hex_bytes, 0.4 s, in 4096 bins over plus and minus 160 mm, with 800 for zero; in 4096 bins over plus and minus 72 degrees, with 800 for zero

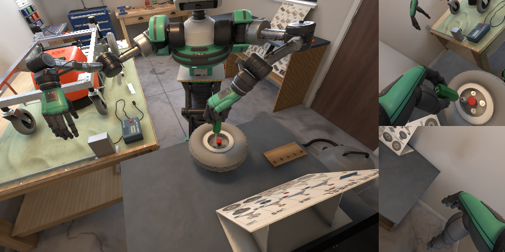R -448 408 471, 0 100 0, 39 0 -92, 95, tips 15 -8 124, 21 102 126, 4 102 125, -12 103 122, -27 100 104. L 71 431 483, 0 100 0, 99 0 10, 23, tips 15 -27 125, 24 -66 126, 7 -64 125, -10 -43 56, -22 -42 51. Base. Camera 690, -5 69 73, 100 7 0

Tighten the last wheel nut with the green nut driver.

80080080080080080001B80080080080080080080080080080080080080080080080C7FF810803805D3DE94800800800800800800800800800800800800800800800800800800
